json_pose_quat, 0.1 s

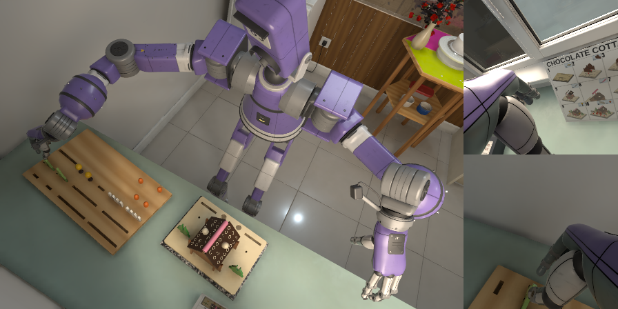R 528 -593 98, 24 -3 -97, -13 -99 0, 9, tips 15 29 124, 16 64 125, 6 43 75, -10 41 66. L 463 399 396, 0 0 -100, -86 -50 0, 96, tips 15 12 123, 21 -106 124, 4 -106 125, -13 -107 122. Base. Camera 802 145 1057, -55 -16 -82, -47 87 14
{"right": {"position": [0.528, -0.593, 0.098], "rotation": [0.009, 0.990, -0.067, 0.120], "gripper": 0.009, "thumb": [0.015, 0.029, 0.124], "index": [0.016, 0.064, 0.125], "middle": [0.006, 0.043, 0.075], "ring": [-0.010, 0.041, 0.066]}, "left": {"position": [0.463, 0.399, 0.396], "rotation": [0.001, 0.867, -0.499, 0.002], "gripper": 0.096, "thumb": [0.015, 0.012, 0.123], "index": [0.021, -0.106, 0.124], "middle": [0.004, -0.106, 0.125], "ring": [-0.013, -0.107, 0.122]}, "base": [0.000, 0.000, 0.000]}

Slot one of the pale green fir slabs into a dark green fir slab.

{"right": {"position": [0.528, -0.593, 0.084], "index": [0.015, 0.064, 0.125], "middle": [0.006, 0.043, 0.074]}}
